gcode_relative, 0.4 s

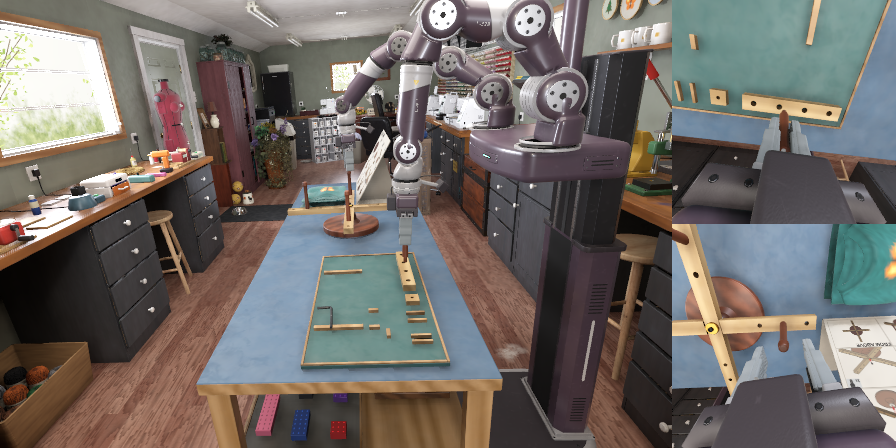R 523 -369 198, 0 0 -100, 15 -99 0, 51. L 372 167 113, 4 0 -100, -4 -100 0, 15. Base. Camera 466 1061 484, 8 -94 -34, -100 -6 -7

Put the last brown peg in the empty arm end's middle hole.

T1 G91 G1 X-50.3 Y-24.5 Z84.4 A0.4 B-4.6 C-15.7 S50.5
T2 G91 G1 X0.5 Y-88.7 Z56.6 A-0.3 B0.3 C-4.9 S0.0
